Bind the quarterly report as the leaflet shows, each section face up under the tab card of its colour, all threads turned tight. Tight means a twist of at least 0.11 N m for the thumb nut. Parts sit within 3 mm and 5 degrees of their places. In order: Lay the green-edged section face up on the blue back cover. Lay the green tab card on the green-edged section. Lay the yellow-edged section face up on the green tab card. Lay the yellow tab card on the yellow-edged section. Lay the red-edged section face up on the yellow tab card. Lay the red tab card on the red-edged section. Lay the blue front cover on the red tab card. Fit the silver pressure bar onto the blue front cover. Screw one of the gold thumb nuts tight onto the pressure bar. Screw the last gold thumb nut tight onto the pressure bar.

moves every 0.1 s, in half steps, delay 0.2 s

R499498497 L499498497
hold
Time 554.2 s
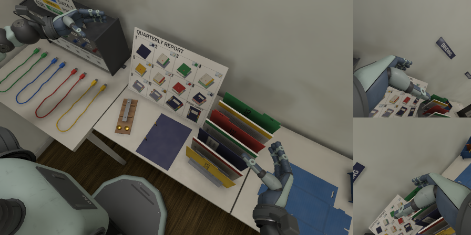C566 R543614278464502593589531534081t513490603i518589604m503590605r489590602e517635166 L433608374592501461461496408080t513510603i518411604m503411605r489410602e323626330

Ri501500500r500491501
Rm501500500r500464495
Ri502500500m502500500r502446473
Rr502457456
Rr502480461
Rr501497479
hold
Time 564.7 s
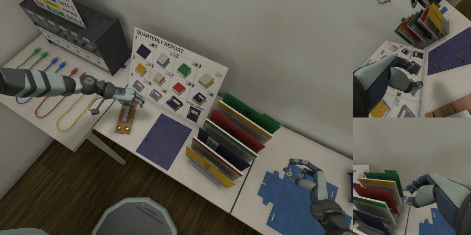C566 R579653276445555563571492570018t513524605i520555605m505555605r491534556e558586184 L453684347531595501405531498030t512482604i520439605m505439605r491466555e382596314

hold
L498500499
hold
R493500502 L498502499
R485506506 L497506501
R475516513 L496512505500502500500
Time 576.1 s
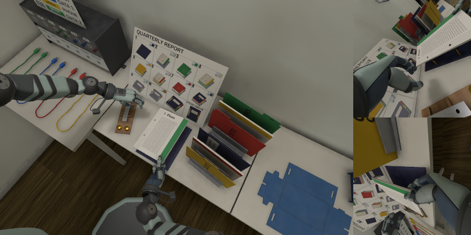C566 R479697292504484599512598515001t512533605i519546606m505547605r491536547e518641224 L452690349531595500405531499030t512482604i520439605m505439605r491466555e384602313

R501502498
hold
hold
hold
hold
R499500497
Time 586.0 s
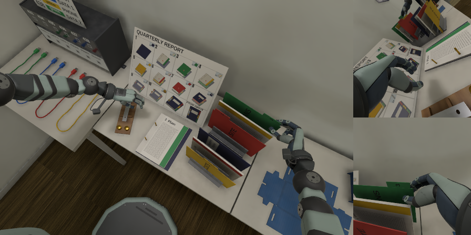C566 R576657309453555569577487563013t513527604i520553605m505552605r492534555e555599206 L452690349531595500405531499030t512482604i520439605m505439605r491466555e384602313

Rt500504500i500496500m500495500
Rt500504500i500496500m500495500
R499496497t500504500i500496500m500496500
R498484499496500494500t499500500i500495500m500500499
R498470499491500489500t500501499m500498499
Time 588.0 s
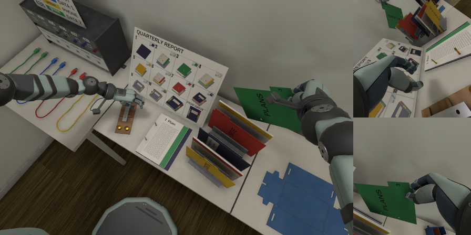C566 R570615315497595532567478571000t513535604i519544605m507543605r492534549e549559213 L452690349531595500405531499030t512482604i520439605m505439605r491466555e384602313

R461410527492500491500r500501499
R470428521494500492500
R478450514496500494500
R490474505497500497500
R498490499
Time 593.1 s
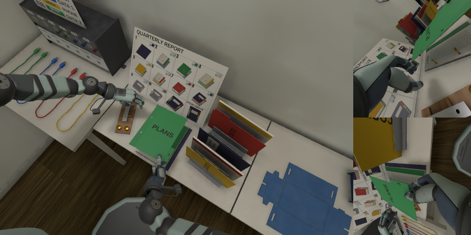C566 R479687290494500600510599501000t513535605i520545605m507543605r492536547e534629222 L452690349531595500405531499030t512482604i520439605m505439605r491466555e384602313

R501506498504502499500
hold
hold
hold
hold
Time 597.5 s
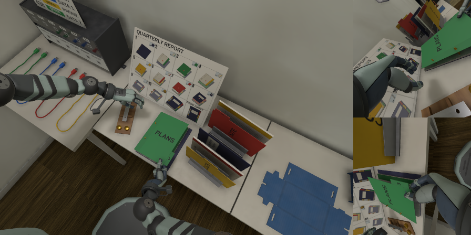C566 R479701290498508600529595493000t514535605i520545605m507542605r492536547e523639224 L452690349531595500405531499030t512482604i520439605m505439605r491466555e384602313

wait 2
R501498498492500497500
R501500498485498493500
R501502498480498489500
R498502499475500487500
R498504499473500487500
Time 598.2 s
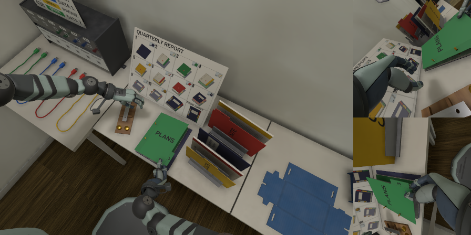C566 R479702290497516599533593486000t514535605i520545605m507542606r492536547e524638224 L452690349531595500405531499030t512482604i520439605m505439605r491466555e384602313

R499506497473498487500
R499504497479498488500
R499504497485500493500
hold
R501500498498500499500
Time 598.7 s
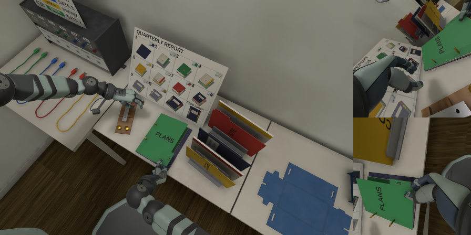C566 R478704290500537593544583467000t514535604i520546605m507543606r492536547e522643218 L452690349531595500405531499030t512482604i520439605m505439605r491466555e384602313

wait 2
Rt500513495i499494498m498493496
R499498497t500504498i500498499m499498498
Rt500499500i500501500m500501500
hold
R501498498t499499500m501501500
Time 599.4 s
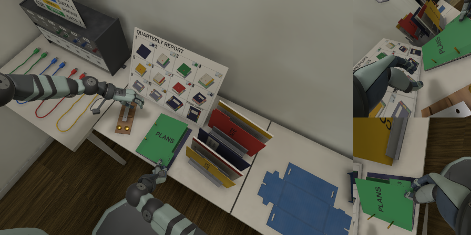C566 R478704290500539592544582465000t514535604i521547606m506543606r492536547e521644217 L452690349531595500405531499030t512482604i520439605m505439605r491466555e384603313

R501498496i500501500
R500498487t499497500i500503500m500503500
R501498477t499493499i500507499m500507499r500499503
R504492463500496500500t499491500i499508500m499510500r500499504
R512484453501490498500t499493500m499508500r500499504
R531468447501478498500i500503500m499504500r500499505
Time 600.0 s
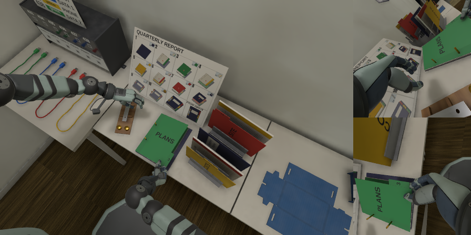C566 R478704288500539592544582465006t514531604i520551606m507547606r492536547e522643217 L452690349531595500405531499030t512482604i520439605m505439605r491466555e384602313

R550450445500466500500i500500499r500499504
R565438446500454500500i500499500r500499504
R575432447503448499500i500498500
R579432453504448495500
R581432462505450491500i500499500
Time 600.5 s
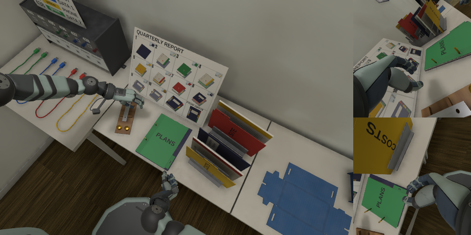C566 R488693275477539589553582477019t513524604i520556605m506555605r492534554e542628207 L452690349531595500405531499030t512482604i520439605m505439605r491466555e384603313

R585436474506452487500
R588440483510454484500
R592442495515458482500
R595444505517460480500
R599446514520462477500
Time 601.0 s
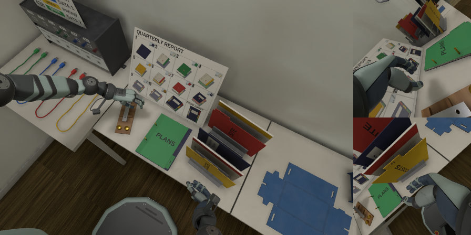C566 R510675266442539571563577510018t513524604i520555605m506555605r492534555e556600180 L452690349531595500405531499030t512482604i520439605m505439605r491466555e384603313

R600448523525464475500
R604452531529464472500
R605454538529466470500
R604456542529470470500
R602460543529472470500
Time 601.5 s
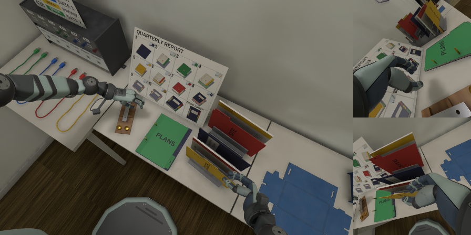C566 R538661270428540556568555549018t513524604i520555605m506555605r492534555e555592170 L452690349531595500405531499030t512482604i520439605m505439605r491466555e384603313

R595468545528478467500e509514554
R585476548525486469500
R574490550521496469500
R565500552519506468500
R551508549516514472500
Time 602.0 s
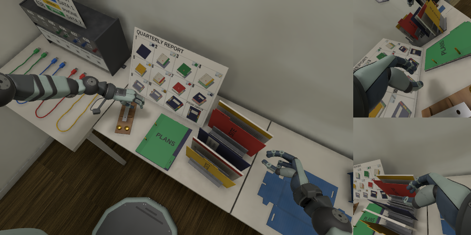C566 R566652283428548550564518575018t513524604i520555605m506555605r492534555e557593182 L452690349531595500405531499030t512482604i520439605m505439605r491466555e384602313

R535512539512516479500
R516508522506510487500
R503502505
hold
R499498497500502500500
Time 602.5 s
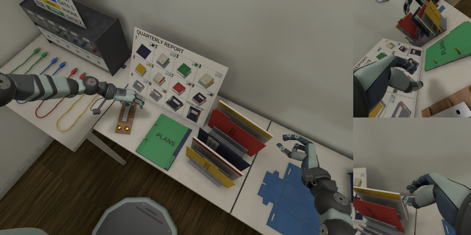C566 R579654296444555562571493570018t513524604i520555605m506555605r492534555e557599193 L452690349531595500405531499030t512482604i520439605m505439605r491466555e384602313

hold
hold
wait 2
R496498499
R494498498
hold
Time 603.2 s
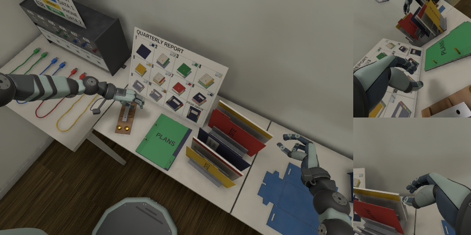C566 R579654296445555563572493569018t513524604i520555605m506555605r492534555e557599193 L452690349531595500405531499030t512482604i520439605m505439605r491466555e384602313

hold
hold
R491504508
R482510515498498499500
R476516519
R476518519
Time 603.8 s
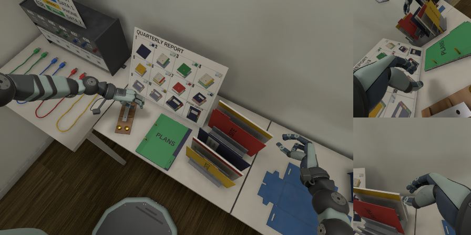C566 R578655296445555563572493569018t513524604i520555605m506555605r492534555e557599193 L452690349531595500405531499030t512482604i520439605m505439605r491466555e384602313

R475518519
R475516517
R481512513
R487508506
R493504502
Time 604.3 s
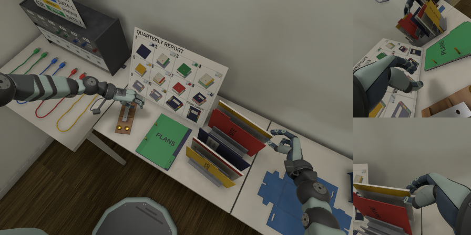C566 R572660302444556562571494570018t513524604i520555605m506555605r492534555e556602198 L452690349531595500405531499030t512482604i520439605m505439605r491466555e384602313

R496500501
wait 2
Rt500501500i500498500m499498500
Rt500504500i500495500m499495500
Ri500495500m500495500
Rt500504500i500495500m500495500
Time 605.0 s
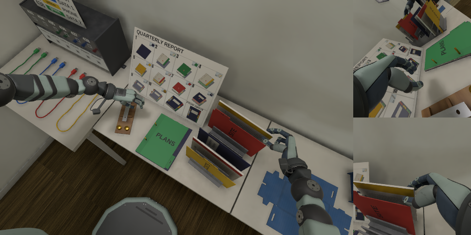C566 R570661303444556562571494570018t513524604i520554605m506555605r492534555e555602199 L452690349531595500405531499030t512482604i520439605m505439605r491466555e384602313

Rt500504500i500495500m500495500
Rt500504500i500495500m500495500
Rt500504500i500494500m500494500
Rt500501500i500496500m500498500
Rt501507498i499496498m500497498r500500499
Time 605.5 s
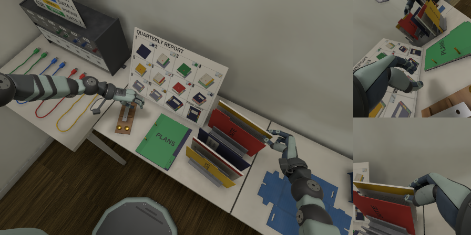C566 R570661303444556562571494570005t513529604i520547606m505547606r492534555e555602199 L452690349531595500405531499030t512482604i520439605m505439605r491466555e384602313

Rt501515494i498494496m499495496r500500498
Rt502519492i498493496m499493495r500500497
hold
R499496497501500498500i498490496m500491495r500500498
R497484497496500492500m500491496r500500498
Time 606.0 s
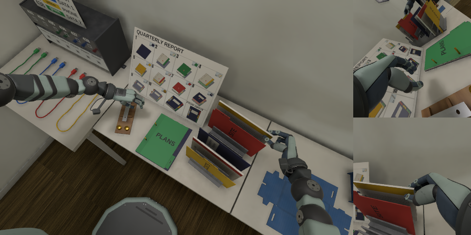C566 R570661303444556562571494570001t513532604i520545605m505545605r492534553e555602199 L452690349531595500405531499030t512482604i520439605m505439605r491466555e384602313

R496468499489500488500r500500498
R496452501484500480500
R496440501479500474500r500500498e508450494
R495438503478500471500e505456497
R496442501476500471500
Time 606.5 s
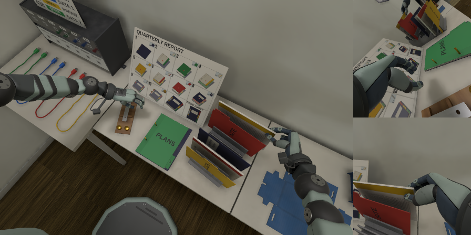C566 R570654303452568556570491571001t513531604i521545605m506545605r492534550e557596197 L452690349531595500405531499030t512482604i520439605m505439605r491466555e384602313

R496446501475500473500r500501498
R493450502475500473500
R490454503477500473500
R488452504479500474500
R484442509481500476500r500501500
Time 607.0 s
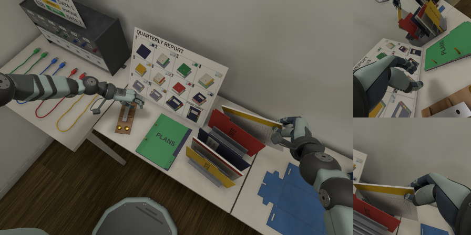C566 R570641303474589538567489573001t513531604i521545605m506545605r492535548e557583198 L452690349531595500405531499030t512482604i520439605m505439605r491466555e384602313

R476432515482500479500
R467420523485500482500
R461412527487500487500
R458406530489500488500
R456404531491500489500e461448559
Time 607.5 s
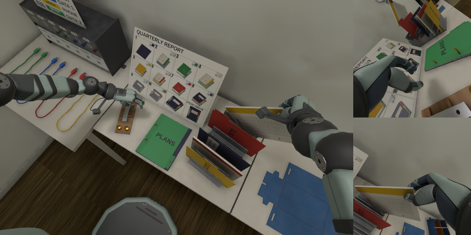C566 R565623307493597523565487575001t513531604i521544605m506545605r492535547e554570208 L452690349531595500405531499030t512482604i520439605m505439605r491466555e384602313

R456404529491500489500
R459408528491500490500
R467424523492500491500
R476446515494500494500
R488472504
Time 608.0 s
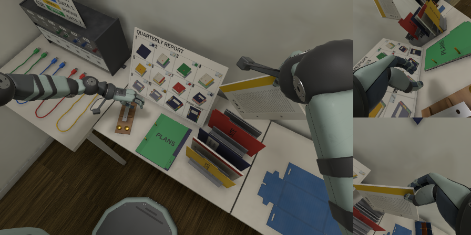C566 R554598316503599514563487576001t513531604i521544605m506545605r492535547e542554223 L452690349531595500405531499030t512482604i520439605m505439605r491466555e384602313

hold
hold
R501498496
hold
R493502496501504504500
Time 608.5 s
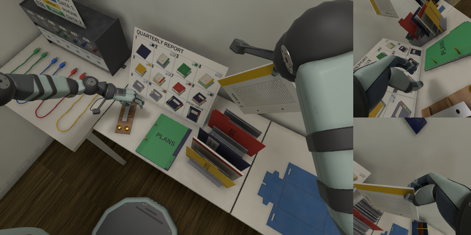C566 R552593317505599512563488576001t513531604i521544605m506545605r492535547e537549227 L452690349531595500405531499030t512482604i520439605m505439605r491466555e384602313

R485510493499510510500
R476520490495518521500t503518493r500501499e485500520
R467530487493528533500e478494522
R459536484493534538500e478492522
R458538481493536540500e483496520
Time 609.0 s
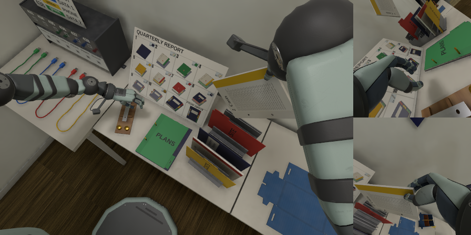C566 R548597316494599509572498569001t513531604i521544605m506545605r492536547e536549228 L452690349531595500405531499030t512482604i520439605m505439605r491466555e384602313

R458538480493534540500e488500517
R460538480493534540500e491502514
R460538480491534539500e494506511
R460538480493534540500e502508507
R460540482493534540500e508512501
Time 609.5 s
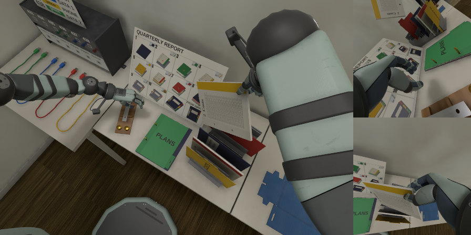C566 R536607312461591509585533541001t513531604i521544605m506544605r492536546e532548231 L452690349531595500405531499030t512482604i520439605m505439605r491466555e384602313

R458540480492534542500e517522499
R457542477493534540500m499494497
R459542478495536539500
R458546480497536539500
R456550479502536537500
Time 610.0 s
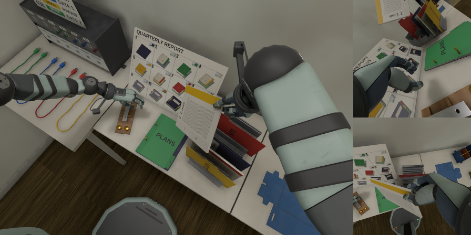C566 R523619307434572521575565510001t514530604i521544605m505544604r492536546e536553230 L452690349531595500405531499030t512482604i520439605m505439605r491466555e384602313

R455552476505536534500
R453556476506538532500
R451560477509540530500
R451562477512540527500
R449564476515542524500
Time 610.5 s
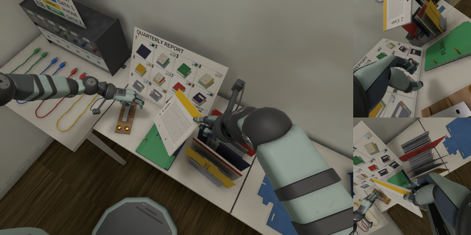C566 R510633303427548548550586489001t513530604i521544605m505544604r492536546e549568222 L452690349531595500405531499030t512482604i520439605m505439605r491466555e384602313

R447568476518544523500
R447572476520546522500
R446574478521546518500
R446574479522544516500e491600497
R444574479524544517500
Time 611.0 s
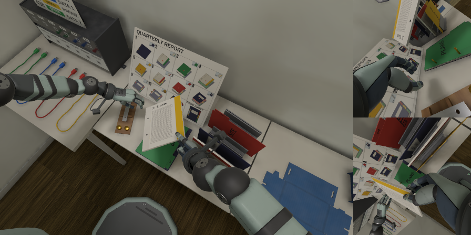C566 R496651298446523581524596488002t513530604i521544605m505544604r492536546e554588214 L452690349531595500405531499030t512482604i520439605m505439605r491466555e384602313

R448570480522542516500
R457564483520536511500e453626484
R465560486519532506500e436630478
R471564486520530503500e420620486
R474568489523526500500e412604498
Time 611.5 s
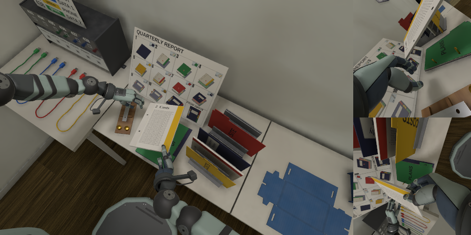C566 R483670294480502598507600500002t513530604i521544605m505544604r492536546e547618212 L452690349531595500405531499030t512482604i520439605m505439605r491466555e384602313

R481568494523522493500t502520492m500495498
R488562498523516489500
R494548498518510489500
R497530497513506492500
R501514498508504496500
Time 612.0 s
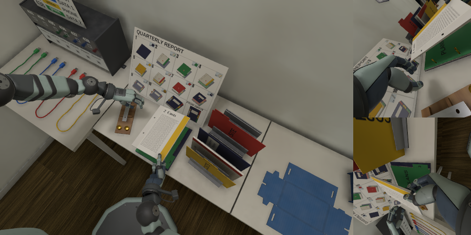C566 R479688292500484599512598516002t513530604i521544605m506545605r492536546e525644210 L452690349531595500405531499030t512482604i520439605m505439605r491466555e384602313

hold
R500498500
hold
hold
hold
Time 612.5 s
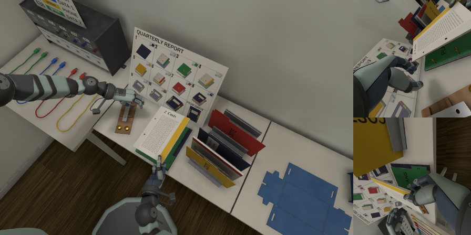C566 R479691292502480598515597520002t513530604i521544605m506545605r492536546e519648210 L452690349531595500405531499030t512482604i520439605m505439605r491466555e384603313

hold
hold
R503498499
R503500497
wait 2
R501498498
hold
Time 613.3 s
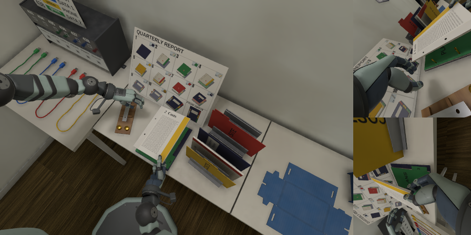C566 R479691292502480598515597520002t513530604i521544605m506545605r492536546e519647210 L452690349531595500405531499030t512482604i520439605m505439605r491466555e384603313

R501500498
R499506497501500503500
R496514499501500504500t504520492
R494522498499500508500
R494526498497498508500
R497522497498500506500
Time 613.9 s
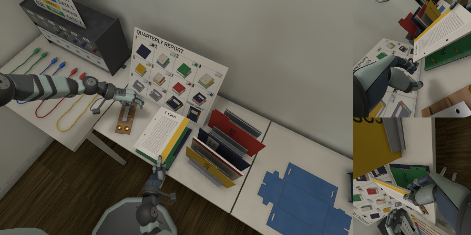C566 R479693292503480598513597519002t513530604i521544605m506545605r492536546e519648210 L452690349531595500405531499030t512482604i520439605m505439605r491466555e384603313

R499514497
R499508497
hold
hold
hold
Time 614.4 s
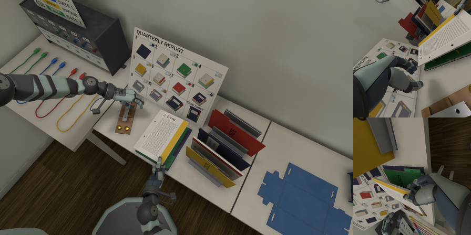C566 R478699292504482598509598518002t514530604i521544605m506545605r492536546e517649210 L452690349531595500405531499030t512482604i520439605m505439605r491466555e384603313

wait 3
R501500498
R501502498
R499502497496498499500
R499502497491498495500
R501502498487500494500
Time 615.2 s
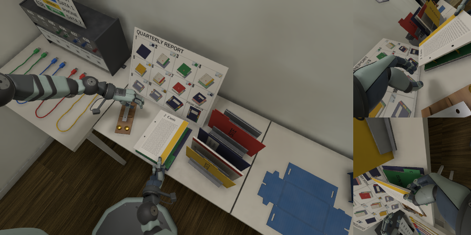C566 R478699292503483598509598517002t514531604i521544605m506545605r492536546e517649210 L452690349531595500405531499030t512482604i520439605m505439605r491466555e384603313

R501502498487502495500
R501500498491500497500
R499500497492500497500t503521491
hold
hold
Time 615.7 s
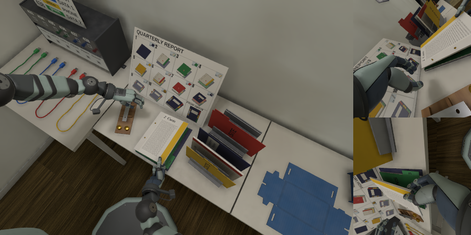C566 R478700292503493600513599506001t514531604i521544605m506545605r492536546e519647211 L452690349531595500405531499030t512482604i520439605m505439605r491466555e384603313

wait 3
R501498498491500495500
R501500498482498492500
R499502497474498489500
R499504497468500487500
R498504499467500487500
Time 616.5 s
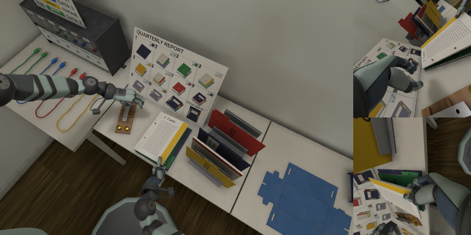C566 R478701292502502600517599498001t514531604i521545605m506545605r492536546e520646212 L452690349531595500405531499030t512482604i520439605m505439605r491466555e384603313

R498504499467500487500t501519491i496488495m499495498
R499504497474500489500
R501502498481500494500
R501502498489500496500
Rt501517493m499493497
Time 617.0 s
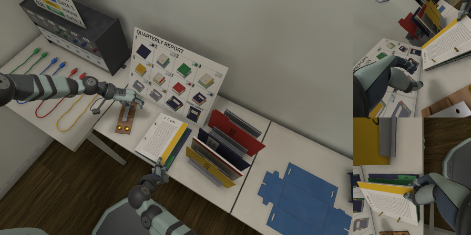C566 R478703292504530595529591471000t515533604i521547606m506545606r492536546e520646213 L452690349531595500405531499030t512482604i520439605m505439605r491466555e384603313

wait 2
Rt500509497i498493498m500497499
R501496498t500501500i500501500m501500500
Rt500499500m500501500
hold
Rt500499499i500500499m499501499
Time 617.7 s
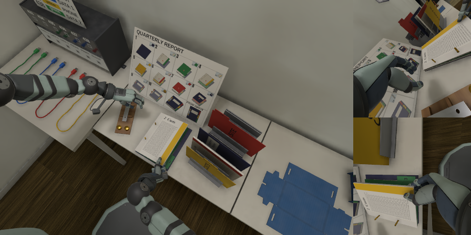C566 R478704292504534594530589466002t515532604i521548606m506546606r492536546e518647212 L452690349531595500405531499030t512482604i520439605m505439605r491466555e384602313

R499498496i500501499m500501499
R498498487t500495499i500505499m500505499
R500498477t499492501i500508500m500508500r500499504
R503494465500496500500i499507499
R508490456501490498500t498497501i498504499m500503500r500499504
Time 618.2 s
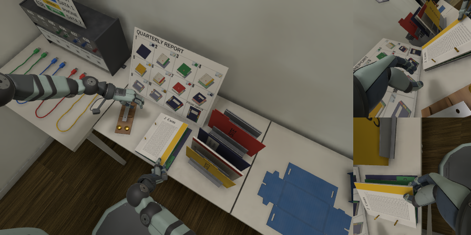C566 R478703290504534594530589466010t515529603i521552605m506550605r492536547e519647212 L452690349531595500405531499030t512482604i520439605m505439605r491466555e384603313

R523484451504480495500r500499504
R540476450504468493500i499499500r500499504
R555470451505456491500i500497501r500499504e583442444
R561468451506448489500e583430431
R561466451506448489500e577418429
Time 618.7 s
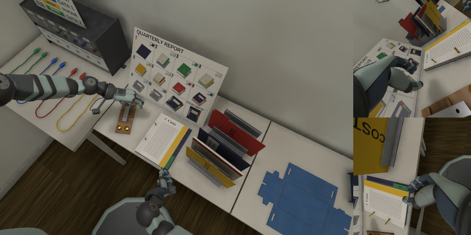C566 R484699279487533594540588475020t513524604i519558605m506555606r492534554e532639208 L452690349531595500405531499030t512482604i520439605m505439605r491466555e384603313

R563464452506448489500e564412429
R563464456506448487500e552412429
R563466458507450485500
R566464461511456480500
R569464464514460477500
